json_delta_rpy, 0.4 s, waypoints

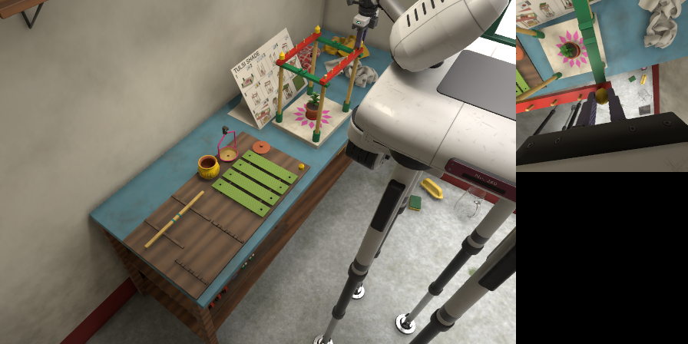R 528 -558 378, 0 0 -100, -6 -100 0, 21. Base. Camera 53 775 1189, 38 -52 -76, -81 -59 -1

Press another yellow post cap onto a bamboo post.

{"arm": {"position": {"x": -0.2, "y": -0.2, "z": -8.2}, "grip": 0.00}, "base": {"forward": -0.2, "left": -0.2, "turn_left": 0.0}}
